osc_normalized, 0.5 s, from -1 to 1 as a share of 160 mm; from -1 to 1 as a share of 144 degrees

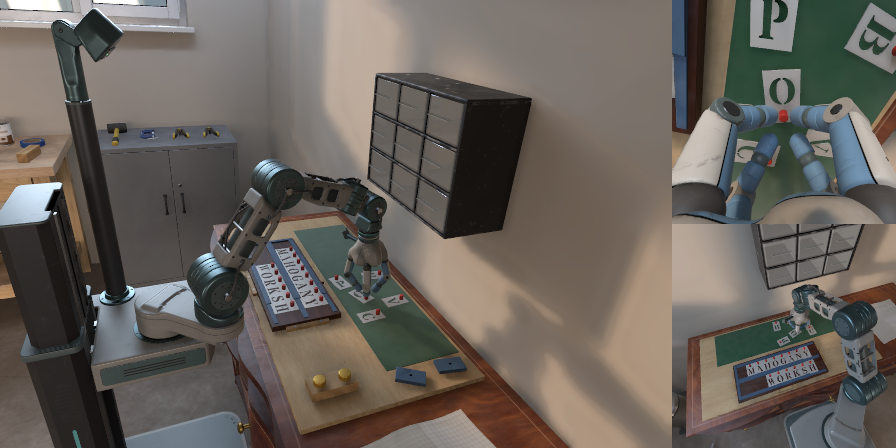R 611 -30 61, 5 0 -100, 88 -47 5, 26, tips 0 -23 157, 22 0 157, 0 23 158, -23 0 158. Base. Camera 91 -989 775, 36 83 -43, 93 -37 4

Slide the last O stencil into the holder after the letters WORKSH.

[0.005, 0.010, -0.143, 0.000, 0.000, 0.014, 0.67, 0.000, 0.000, 0.000, 0.000, 0.000, 0.000, 0.000, 0.000, 0.000, 0.000, 0.000, 0.000, 0.000, 0.000, 0.000]
